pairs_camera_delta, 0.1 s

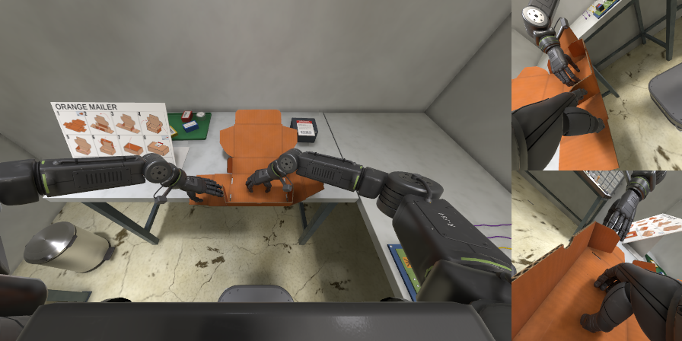R 16 80 683, 0 62 79, -100 -7 5, 49, tips 13 11 104, 17 71 105, 3 75 105, -10 76 102, -23 77 91. L -207 106 619, -15 65 74, -95 11 -29, 63, tips 18 -48 98, 22 -121 81, 5 -127 88, -15 -123 80, -33 -104 71. Base. Head 0 52. Camera 1449, 0 -62 -78

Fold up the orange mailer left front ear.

R: position x=+2 y=+5 z=+6 rotation rx=-0.2 ry=+0.0 rz=+0.0 grip=+9 thumb thumb_x=+0 thumb_y=-6 thumb_z=+0 index index_x=+0 index_y=+3 index_z=+0 middle middle_x=+0 middle_y=+0 middle_z=+0 ring ring_x=+0 ring_y=+1 ring_z=+0 little little_x=+0 little_y=+2 little_z=-1 | L: position x=+35 y=-15 z=+12 rotation rx=+0.2 ry=+7.0 rz=+8.8 grip=+3 thumb thumb_x=+0 thumb_y=+0 thumb_z=+0 index index_x=-1 index_y=+0 index_z=+0 middle middle_x=-3 middle_y=-6 middle_z=-9 ring ring_x=+0 ring_y=+0 ring_z=+1 little little_x=+0 little_y=+0 little_z=+0 | base forward=+0 left=+0 turn_left=+0.0
